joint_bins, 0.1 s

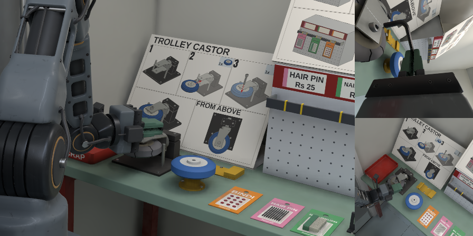R joints -29 35 126 55 -76 75, 541 96 944, 92 -39 -5, 5 -2 100, 6. Torso joints 460. Camera -503 -614 1342, 81 51 -28, 54 -84 6

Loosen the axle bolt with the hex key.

127 130 127 129 127 129 0 128
